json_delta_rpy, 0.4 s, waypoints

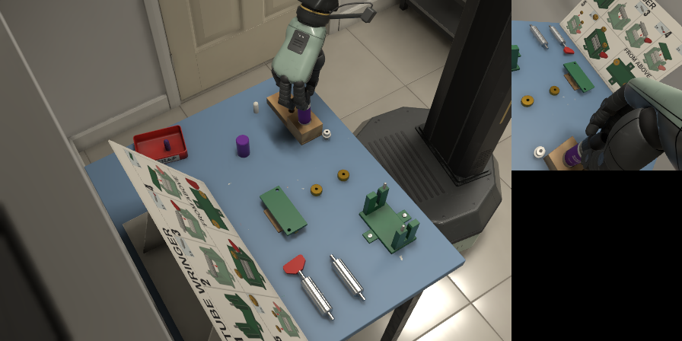R 549 154 130, -7 -3 -100, 83 55 -8, 19, tips 20 35 148, 30 73 149, 7 73 149, -13 52 67. Base. Camera 900 869 1036, -17 -53 -83, -93 37 -4

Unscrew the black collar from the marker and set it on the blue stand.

{"arm": {"position": {"x": -2.2, "y": 6.7, "z": -0.3}, "rotation": {"roll": 0.3, "pitch": -0.2, "yaw": 36.0}, "grip": 0.04, "thumb": {"thumb_x": 0.7, "thumb_y": 23.9, "thumb_z": -8.1}, "index": {"index_x": -1.3, "index_y": -8.7, "index_z": -2.9}, "middle": {"middle_x": 0.4, "middle_y": -11.0, "middle_z": -4.6}, "ring": {"ring_x": 0.0, "ring_y": -0.4, "ring_z": 0.4}}, "base": {"forward": 0.1, "left": 0.0, "turn_left": 0.0}}
